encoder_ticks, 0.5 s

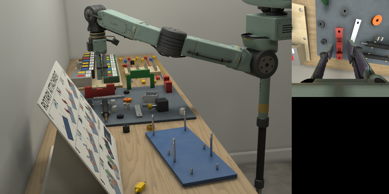R joints -3 107 84 58 78 105 122, 786 -288 106, -1 0 -100, -1 100 0, 40. Torso joints 589. Base. Camera 1058 1336 483, -26 -92 -29, -96 29 -5
2012,3265,2999,2705,2937,3241,3442,40,589,0,0,2048

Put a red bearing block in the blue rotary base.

2023,3244,3016,2688,2958,3214,3457,40,589,0,0,2048
